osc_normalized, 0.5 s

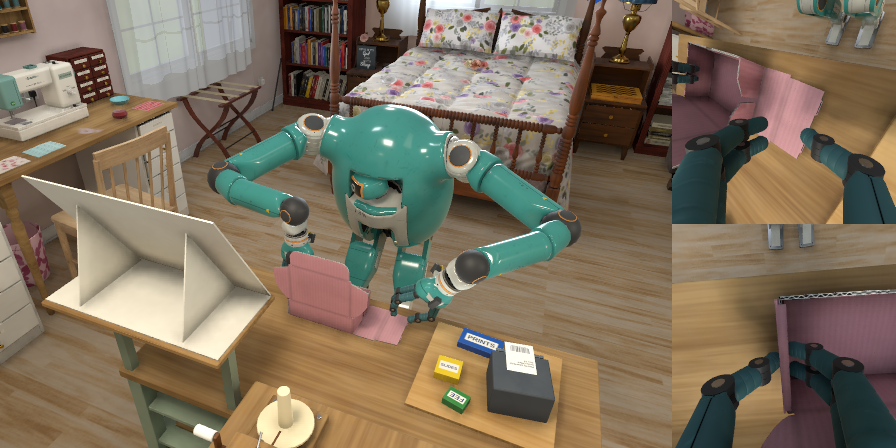R 474 -94 50, 0 2 -100, 3 100 2, 4, tips 0 -10 145, 12 10 146, -12 11 146. L 480 198 65, -3 -59 -81, -24 79 -57, 33, tips 0 26 146, 12 -25 147, -12 -24 147. Base. Camera 1393 394 884, -79 -33 -52, -39 92 1

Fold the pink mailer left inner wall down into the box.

[0.000, 0.000, 0.000, 0.000, 0.000, 0.000, 1.00, 0.000, 0.000, 0.000, 0.000, 0.000, 0.000, 0.000, 0.000, 0.000, -0.008, 0.005, -0.111, 0.029, -0.193, -0.230, 0.47, 0.000, 0.000, 0.000, 0.000, 0.000, 0.000, 0.000, 0.000, 0.000, 0.000, 0.000, 0.000]
